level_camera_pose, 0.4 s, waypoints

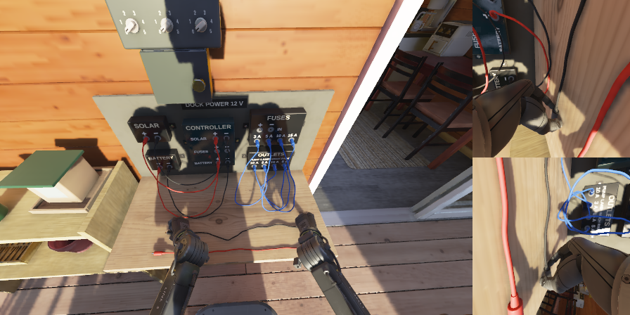R 275 644 274, 64 72 27, -38 0 92, 12, tips 12 22 104, 13 57 106, 5 36 62, -9 34 55, -18 33 50. L -230 644 249, -70 72 3, -4 0 -100, 12, tips 12 -22 105, 12 -57 106, 5 -37 62, -8 -34 56, -18 -33 50. Base. Camera 654, 0 71 70, 100 0 0
R569661319564572527462500592012t500500500i500500500m500500500r500500500l500500500 L443661312430572503496500400012t500500500i500500500m500500500r500500500l500500500 B500500500

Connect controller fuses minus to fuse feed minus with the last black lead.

R569661319564572527462500592003t501508500i501494500 L442661312430572503496500400003t501494500i501508500m499500500r500500499l501500500
